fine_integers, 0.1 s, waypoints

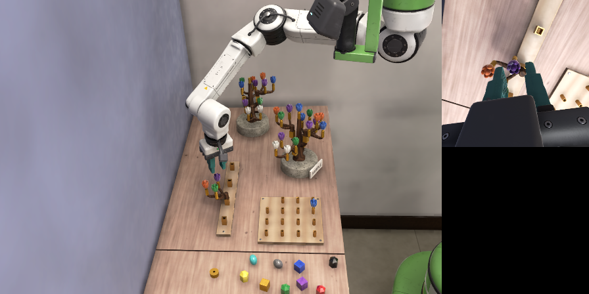R 825 221 155, 13 -11 -99, -66 -75 0, 28. Base. Camera 246 1300 1149, 37 -71 -60, -92 -39 -10
82506,22094,15545,28695,-10922,2479,2777,0,0,0

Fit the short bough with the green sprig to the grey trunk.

81821,21380,16472,27142,-14184,2206,2777,2,19,2
